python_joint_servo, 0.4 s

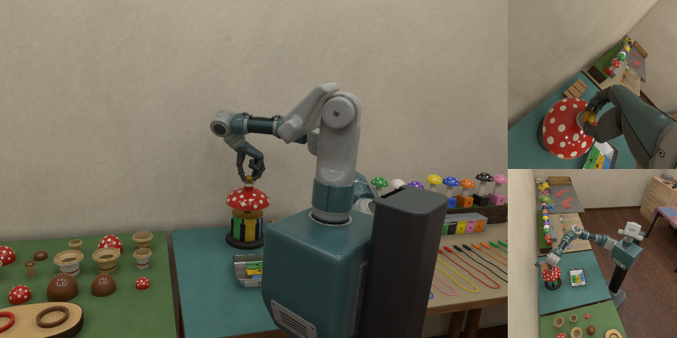R joints 121 34 -120 68 90 -115 130, 590 -320 242, 0 0 -100, -33 -94 0, 23, tips 14 27 124, 25 64 125, 6 65 125, -10 43 56, -22 42 51. Torso joints 593. Base. Camera -314 581 653, 67 -68 -29, -70 -71 5
arm.servo_j([2.108, 0.597, -2.101, 1.186, 1.573, -2.009, 2.269])
arm.gripper.move(0.023)
arm.move_thumb(0.014, 0.027, 0.124)
arm.move_index(0.025, 0.064, 0.125)
arm.move_middle(0.006, 0.065, 0.125)
arm.move_ring(-0.010, 0.043, 0.056)
arm.move_little(-0.022, 0.042, 0.051)
torso.move(0.593)
base.move(0.000, 0.000, 0.000)

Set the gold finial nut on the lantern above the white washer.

arm.servo_j([2.106, 0.595, -2.100, 1.183, 1.576, -2.012, 2.278])
arm.gripper.move(0.029)
arm.move_thumb(0.014, 0.023, 0.124)
arm.move_index(0.025, 0.067, 0.125)
arm.move_middle(0.006, 0.067, 0.125)
arm.move_little(-0.021, 0.041, 0.052)
